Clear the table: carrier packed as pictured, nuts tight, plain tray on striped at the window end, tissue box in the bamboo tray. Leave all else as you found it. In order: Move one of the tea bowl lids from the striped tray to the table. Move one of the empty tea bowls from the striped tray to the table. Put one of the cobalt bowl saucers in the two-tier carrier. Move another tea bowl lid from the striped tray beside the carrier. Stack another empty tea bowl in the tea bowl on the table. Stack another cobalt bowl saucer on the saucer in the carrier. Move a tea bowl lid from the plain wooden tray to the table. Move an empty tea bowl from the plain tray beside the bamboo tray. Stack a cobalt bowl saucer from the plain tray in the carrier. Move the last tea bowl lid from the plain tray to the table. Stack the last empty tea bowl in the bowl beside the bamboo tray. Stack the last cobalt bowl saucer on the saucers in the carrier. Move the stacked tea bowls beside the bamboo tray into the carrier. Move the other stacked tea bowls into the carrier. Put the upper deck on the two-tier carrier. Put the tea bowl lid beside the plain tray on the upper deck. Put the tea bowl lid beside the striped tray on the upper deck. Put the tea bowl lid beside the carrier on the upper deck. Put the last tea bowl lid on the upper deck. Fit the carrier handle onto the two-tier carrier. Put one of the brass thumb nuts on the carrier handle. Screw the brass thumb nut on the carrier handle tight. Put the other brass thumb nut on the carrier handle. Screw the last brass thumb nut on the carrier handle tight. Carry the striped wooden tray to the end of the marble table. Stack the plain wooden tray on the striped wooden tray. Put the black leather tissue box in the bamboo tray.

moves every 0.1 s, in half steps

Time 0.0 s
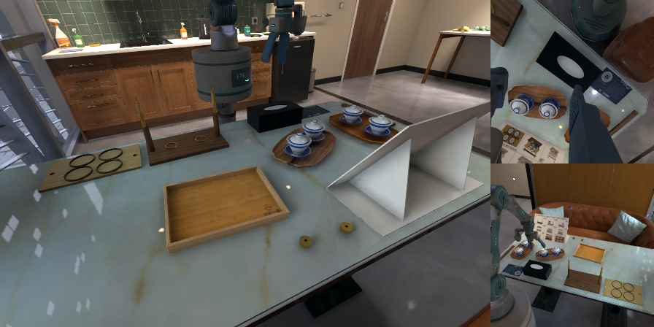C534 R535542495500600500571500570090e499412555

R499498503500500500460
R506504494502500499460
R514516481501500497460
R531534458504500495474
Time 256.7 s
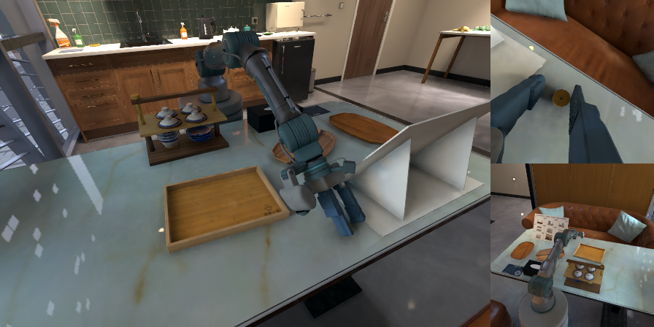C534 R556604333540570441423490437045e495522452

hold
hold
hold
R499498503497500499460
R499498503497500499460
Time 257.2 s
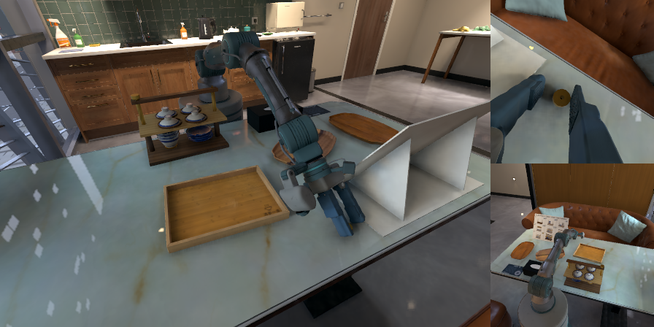C534 R556605333540569440423490437044e495522452

R499498503500500500460
R499496503500500500473
hold
hold
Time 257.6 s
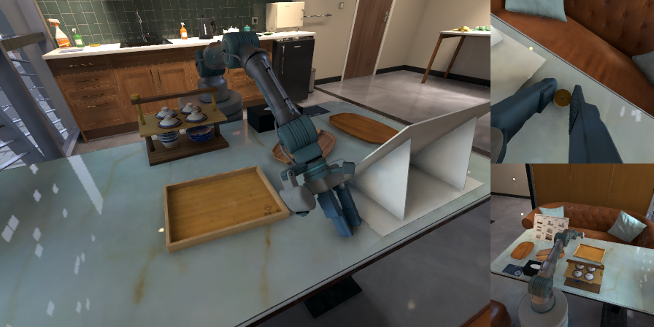C534 R556605332540569440423490437026e495522452

hold
hold
R500482504
R497466506
R488448516500498500500
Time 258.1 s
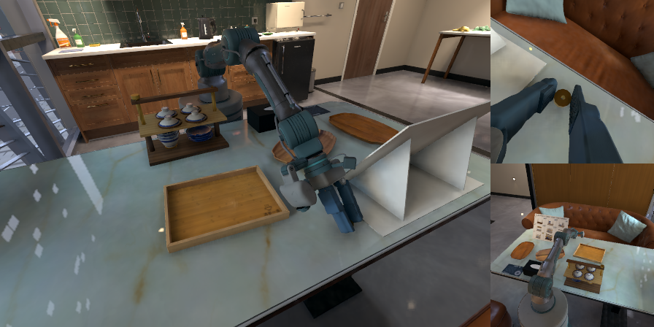C534 R555601333540569440423490437026e495520453

R474438531500496500500
R455434555500492500500
R438438578501488502500
R426440589503488501500
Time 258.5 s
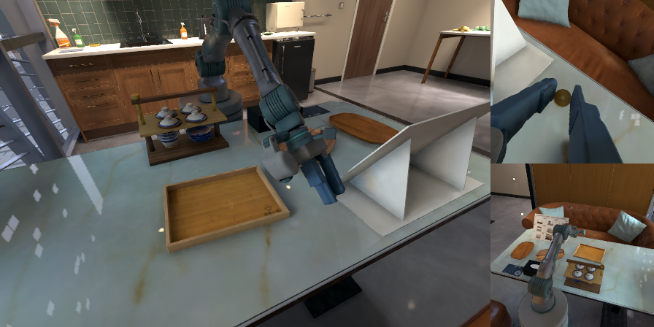C534 R545587345543569442427489433026e489499460

R422442591503488501500
R424444590503486501500
R427446591503486501500
R425446592500486500500
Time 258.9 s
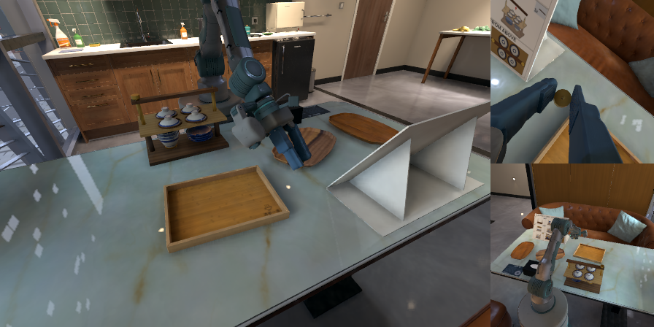C534 R529575364548569446433490426026e478477472

R425444592500486500500
R427442591503486501500
R427444591503486501500
R426444589503488501500
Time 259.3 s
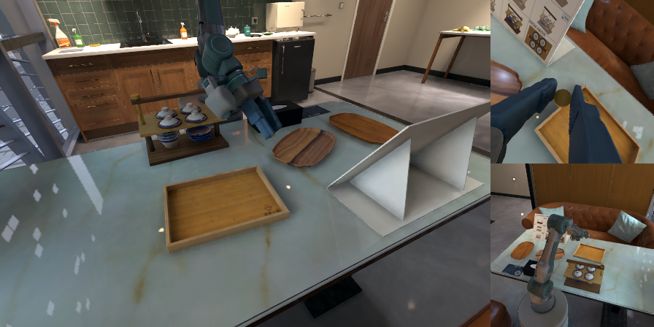C534 R513563383553569451440489421026e467462488

R426444589503488501500
R427446591501486502500
R427448591501486502500
R426452593503486501500
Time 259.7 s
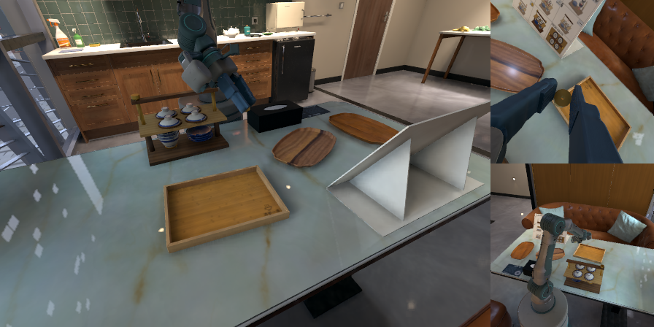C534 R497552402557569456448489416026e458452506

R427458595503488501500
R426462598502488499500
R427468600503486501500
R428474601503488501500
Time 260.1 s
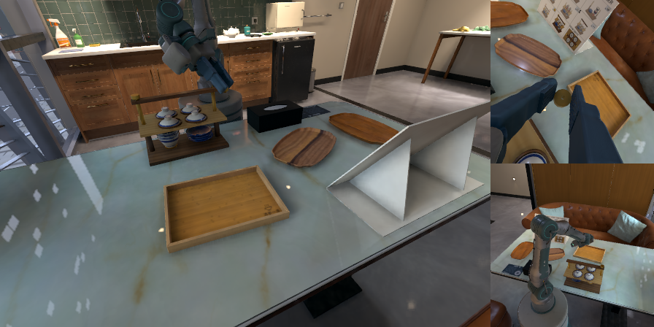C534 R482545423561569461455489411026e454447524

R430478605501488502500
R431484607501488502500
R431494607503488501500
R436510604503490501500
